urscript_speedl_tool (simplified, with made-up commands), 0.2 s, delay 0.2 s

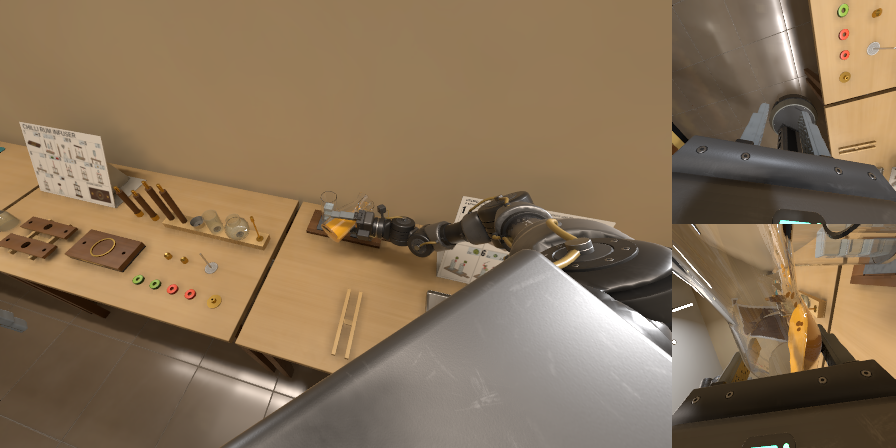R 4 650 532, -96 11 27, 16 97 16, 79. L -568 452 121, 0 100 0, 70 0 71, 42. Base. Head -30 51. Camera 835, 0 78 63, 100 0 0

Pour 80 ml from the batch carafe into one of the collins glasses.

right: speedl(in_tool([0.000, 0.023, 0.003, -0.15, 0.01, -0.30]), a=5)
right: rq_move(94)
left: speedl(in_tool([0.000, 0.000, 0.000, 0.00, 0.00, 0.00]), a=5)
left: rq_move(158)
set_base([0.000, 0.000, 0.00])
set_head([0.00, 0.00])
